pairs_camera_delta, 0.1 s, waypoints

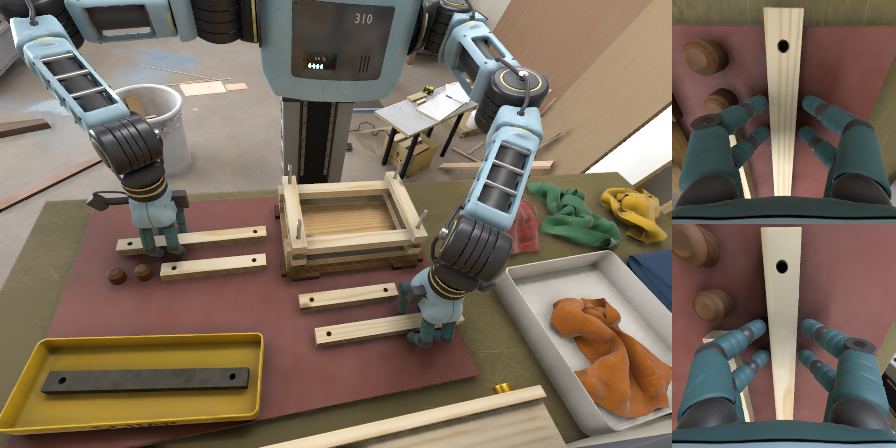R -318 30 610, -12 64 76, -22 -77 61, 33, tips 18 -25 131, 19 24 131, -19 24 131, -19 -24 131. L 144 172 563, -12 64 76, 20 76 -62, 33, tips 19 25 131, 19 -24 130, -19 -24 130, -19 24 130. Base. Camera 551, 12 -64 -76

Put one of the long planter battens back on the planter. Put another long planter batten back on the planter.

R: position x=+0 y=+1 z=+0 rotation rx=-0.1 ry=+0.0 rz=+0.0 grip=+2 thumb thumb_x=+0 thumb_y=-1 thumb_z=+0 index index_x=+0 index_y=+1 index_z=+0 middle middle_x=+0 middle_y=+1 middle_z=+0 ring ring_x=+0 ring_y=-1 ring_z=+0 | L: position x=+0 y=+1 z=+1 rotation rx=-0.1 ry=+0.0 rz=+0.0 grip=+2 thumb thumb_x=+0 thumb_y=+1 thumb_z=+0 index index_x=+0 index_y=-1 index_z=+0 middle middle_x=+0 middle_y=-1 middle_z=+0 ring ring_x=+0 ring_y=+1 ring_z=+0 | base forward=-1 left=+0 turn_left=+0.0
